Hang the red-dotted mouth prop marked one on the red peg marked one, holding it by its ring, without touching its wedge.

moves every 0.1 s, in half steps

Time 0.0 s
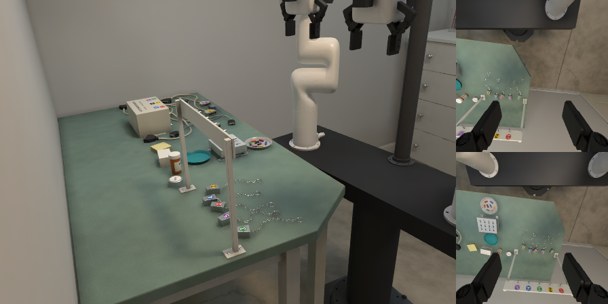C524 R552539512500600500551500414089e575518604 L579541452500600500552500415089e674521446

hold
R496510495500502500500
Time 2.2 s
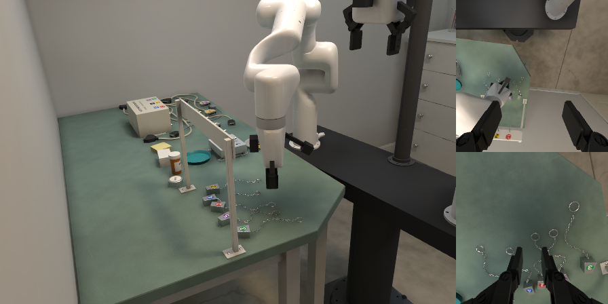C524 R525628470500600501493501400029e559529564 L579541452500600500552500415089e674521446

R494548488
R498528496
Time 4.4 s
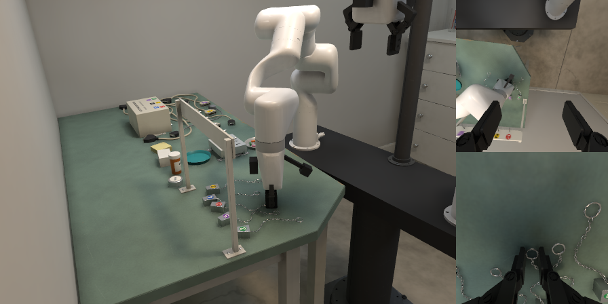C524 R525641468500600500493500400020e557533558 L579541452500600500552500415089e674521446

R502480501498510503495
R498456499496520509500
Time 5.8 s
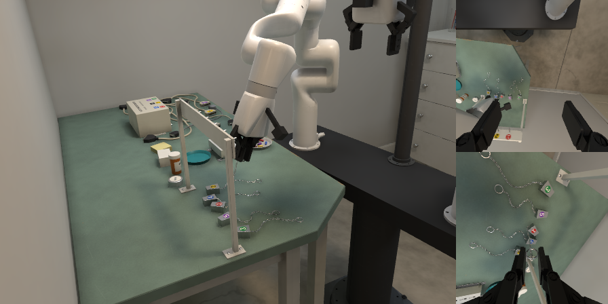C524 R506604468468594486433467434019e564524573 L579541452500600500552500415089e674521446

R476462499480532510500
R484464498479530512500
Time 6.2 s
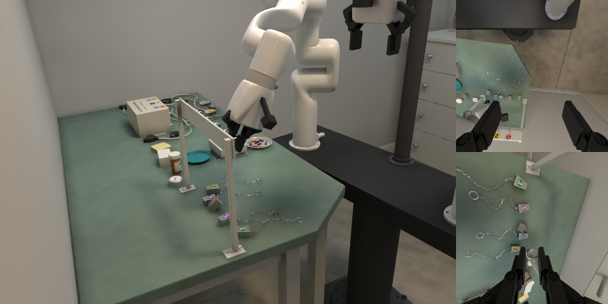C524 R502597467457588480423453457019e566522577 L579541452500600500552500415089e674521446

R500468500478530509500
R503470500477528508500
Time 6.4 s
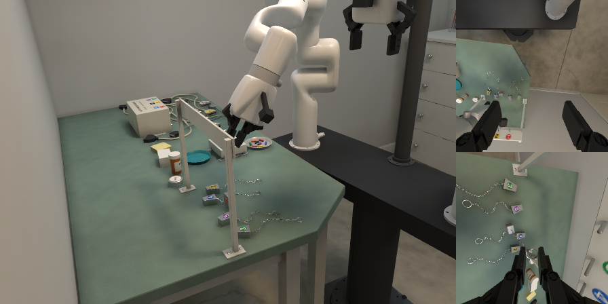C524 R502592467451584478420446473019e567521579 L579541452500600500552500415089e674521446

R502470501476528509500
R500470503474528508500
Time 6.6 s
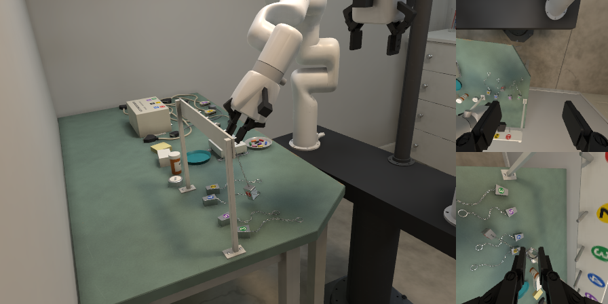C524 R502589468446580476420442487019e567521581 L579541452500600500552500415089e674521446

R502476501474526508500
R501476498472526507500
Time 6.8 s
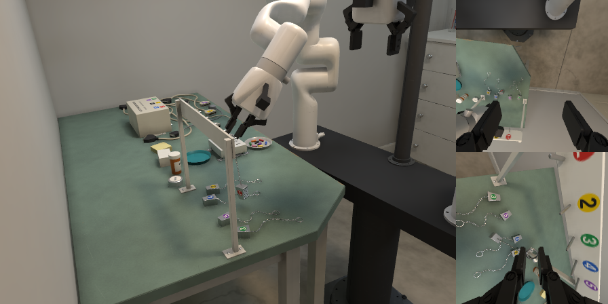C524 R502587468441576474421439501019e568520583 L579541452500600500552500415089e674521446

R504476495472526507500
R506476492472524507500
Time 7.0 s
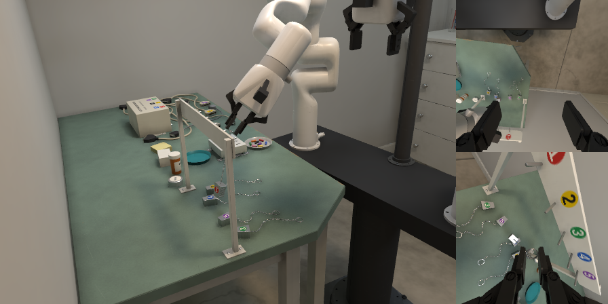C524 R502584467437572472423438515019e568520584 L579541452500600500552500415089e674521446

R508476486471524506500
R508478479469524504500
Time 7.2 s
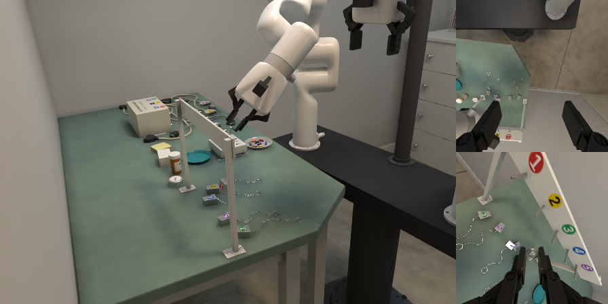C524 R503581466433568470426439529019e568520584 L579541452500600500552500415089e674521446

R513480472471522506500
R513482470470520507500
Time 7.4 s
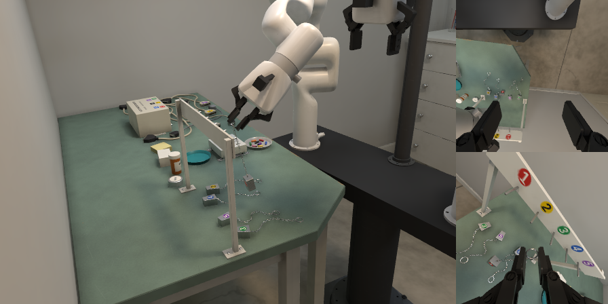C524 R504580464430565469429441538019e569520583 L579541452500600500552500415089e674521446

R512484467468520506500
R512494464468520503500
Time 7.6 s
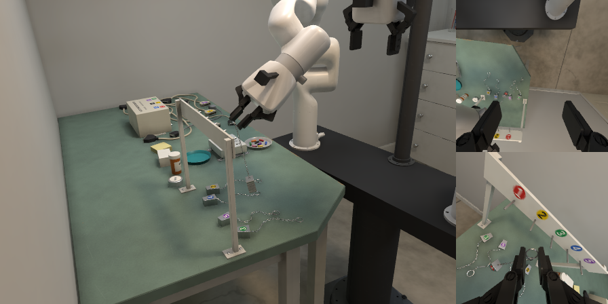C524 R505578461426559467433445550019e569521581 L579541452500600500552500415089e674521446

R517498460466520505500
R517500460466518505500
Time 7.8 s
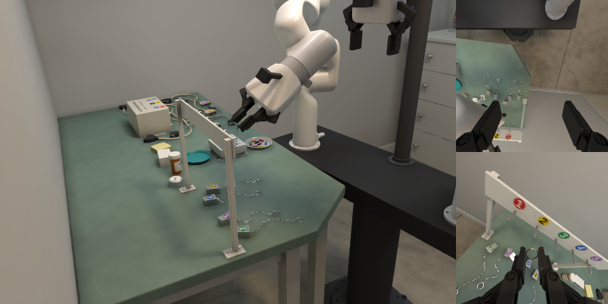C524 R507578456422553466439453564019e570522578 L579541452500600500552500415089e674521446

R516500462466516505500
R513500462465516504500
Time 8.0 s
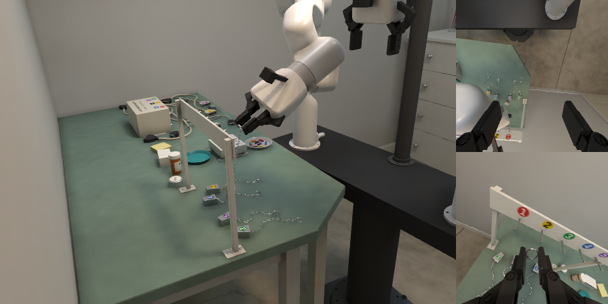C524 R509577451420547464444461573019e570523574 L579541452500600500552500415089e674521446

R514502465465516504500
R513502470465514504500
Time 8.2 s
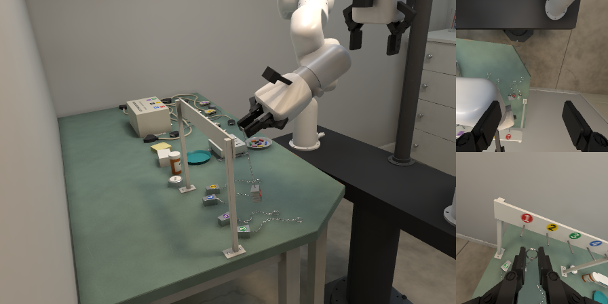C524 R510578448418543463448468579019e571524571 L579541452500600500552500415089e674521446

R509500474464512505500e516512475
R506502479465512504500
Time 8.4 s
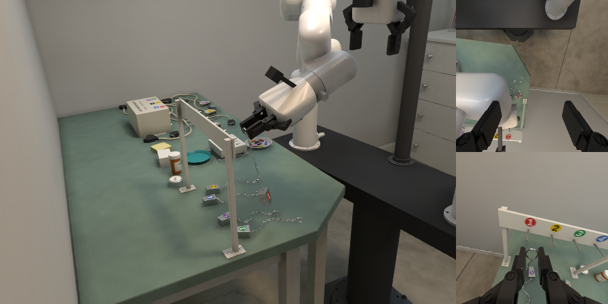C524 R511578445415536462453481586019e573525568 L579541452500600500552500415089e674521446

R506502485470510503500
R503498492473508502500
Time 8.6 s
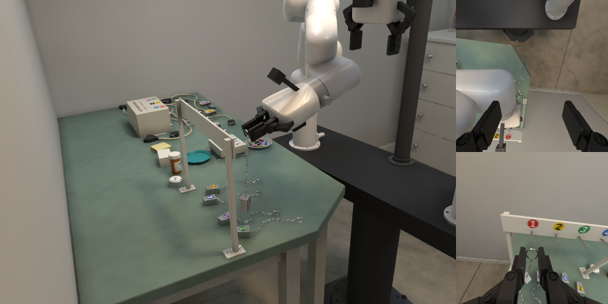C524 R512578443413531461457491590019e574527566 L579541452500600500552500415089e674521446

R501500498479504502500
R503502500487502500500
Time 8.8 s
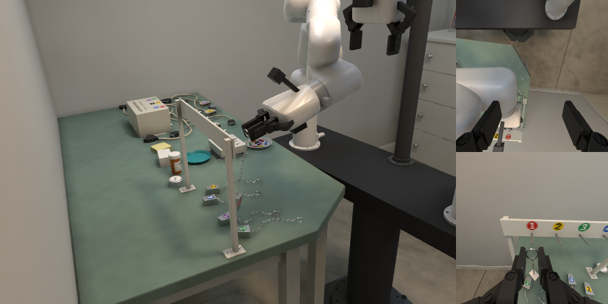C524 R512578443412528461459497591019e574527565 L579541452500600500552500415089e674521446

hold
hold
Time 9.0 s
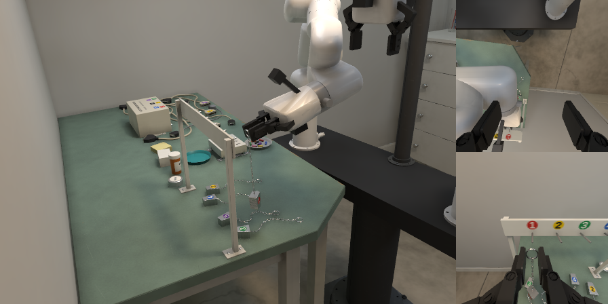C524 R512578443412526460459500591019e575527565 L579541452500600500552500415089e674521446

R498498499
hold
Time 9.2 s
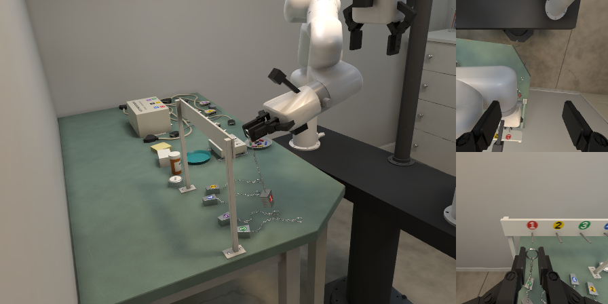C524 R512578442412526460459500591019e575527565 L579541452500600500552500415089e674521446

R494502498
R484504495
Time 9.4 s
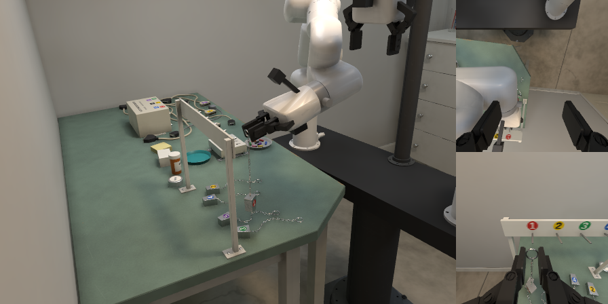C524 R512578442412526461459500591019e574527565 L579541452500600500552500415089e674521446

R476504492
R476504489
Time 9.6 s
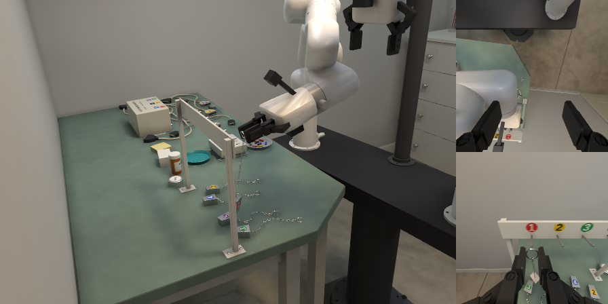C524 R509579442412526461459500591019e574528564 L579541452500600500552500415089e674521446

R478504489
R479504492
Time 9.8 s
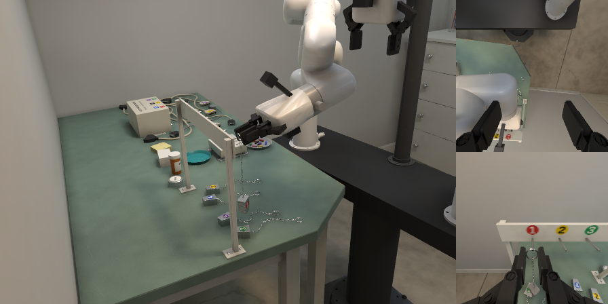C524 R507580440412526461459500591019e573529562 L579541452500600500552500415089e674521446

R479502492499500502500
R483502490
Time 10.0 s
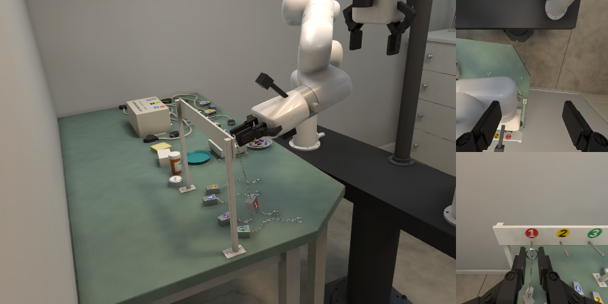C524 R505580439412526461459500591019e573529561 L579541452500600500552500415089e674521446

R483506492
R484506495
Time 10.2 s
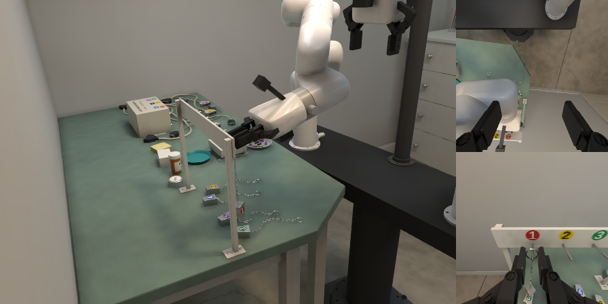C524 R503580438412526461459500591019e572530560 L579541452500600500552500415089e674521446

R488506496
R495510496
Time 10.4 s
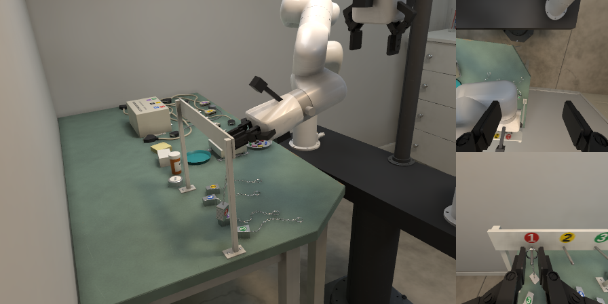C524 R501581438412526461459500591019e572531559 L579541452500600500552500415089e674521446

R497506498
hold
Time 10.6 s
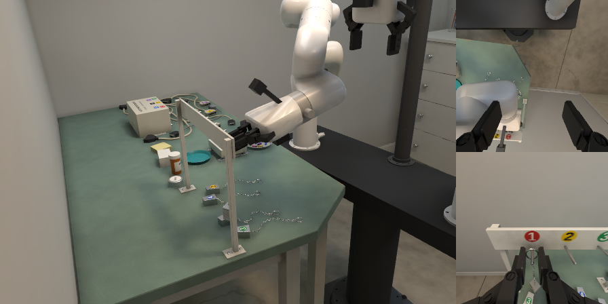C524 R501582438412526461459500591019e572531558 L579541452500600500552500415089e674521446

hold
hold
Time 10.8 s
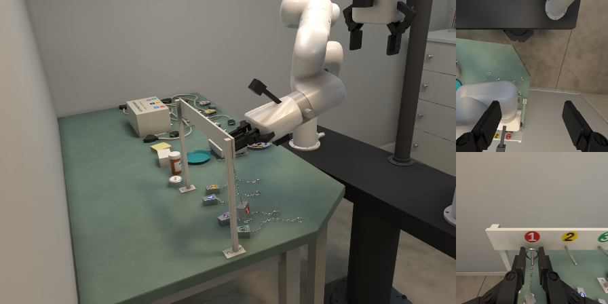C524 R501582438412526461459500591019e572531558 L579541452500600500552500415089e674521446

R500500500500500500521
hold
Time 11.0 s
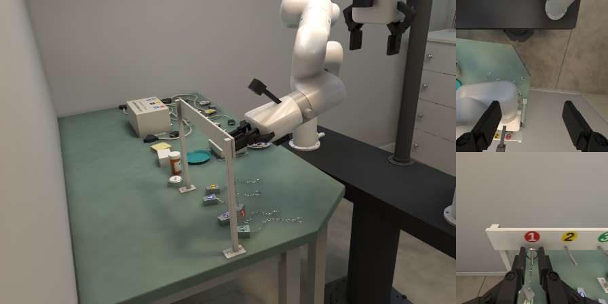C524 R501582438412526461459500591019e572531558 L579541452500600500552500415089e674521446

hold
hold
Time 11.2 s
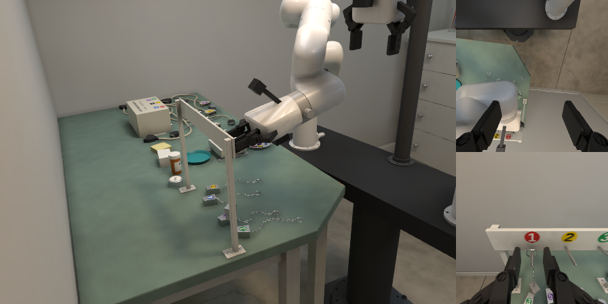C524 R501582438412526461459500591040e572531558 L579541452500600500552500415089e674521446

R503500502
R511498506
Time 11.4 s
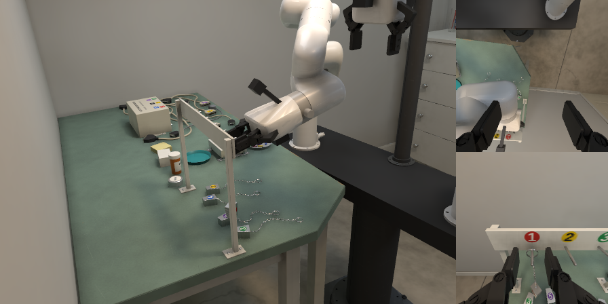C524 R501582438412526461459500591040e572531558 L579541452500600500552500415089e674521446

R526492509500500500513
R544488515
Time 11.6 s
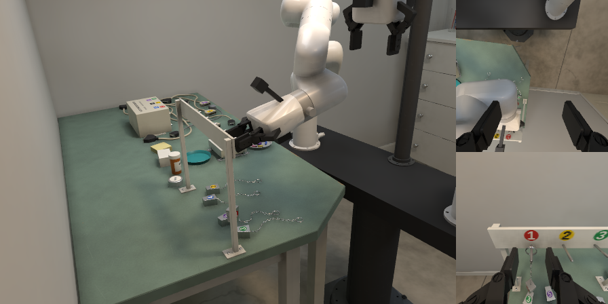C524 R503581439412526461459500591049e572530560 L579541452500600500552500415089e674521446

R558486523500500500540
R564480528
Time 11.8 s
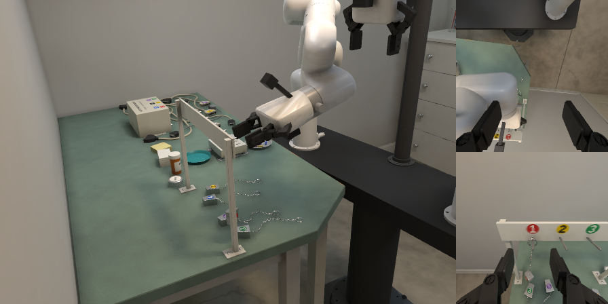C524 R509580441412526460459500591061e574528563 L579541452500600500552500415089e674521446

R569480532
R564482528
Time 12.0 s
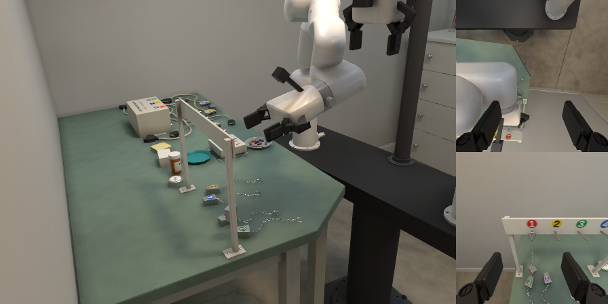C524 R514578444412525460459500591086e575526568 L579541452500600500552500415089e674521446

R549488522
R523494512
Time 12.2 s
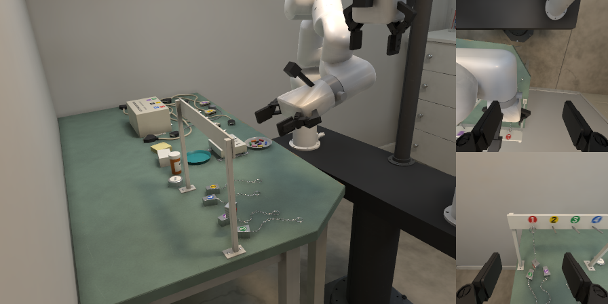C524 R521576446412525460459500591088e576524571 L579541452500600500552500415089e674521446

hold
hold
